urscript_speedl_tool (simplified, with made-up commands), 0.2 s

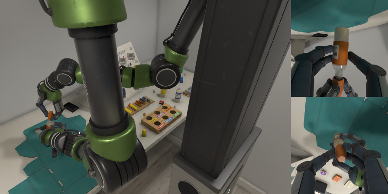R -375 558 663, -19 98 -3, 96 18 -23, 12, tips 0 -15 144, 12 14 146, -12 14 146. L -386 621 659, -45 36 82, -89 -23 -38, 25, tips 0 23 145, 12 -20 146, -12 -18 146. Base. Camera 1545, 2 57 82, 100 -3 0

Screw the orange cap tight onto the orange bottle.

right: speedl(in_tool([0.000, -0.003, 0.023, 0.00, 0.00, 0.00]), a=5)
right: rq_move(255)
right: set_thumb([0.000, 0.000, 0.000])
right: set_index([0.000, 0.000, 0.000])
right: set_middle([0.000, 0.000, 0.000])
left: speedl(in_tool([0.000, 0.000, 0.000, 0.00, 0.00, 0.00]), a=5)
left: rq_move(234)
left: set_thumb([0.000, 0.000, 0.000])
left: set_index([0.000, 0.000, 0.000])
left: set_middle([0.000, 0.000, 0.000])
set_base([0.000, 0.000, 0.00])
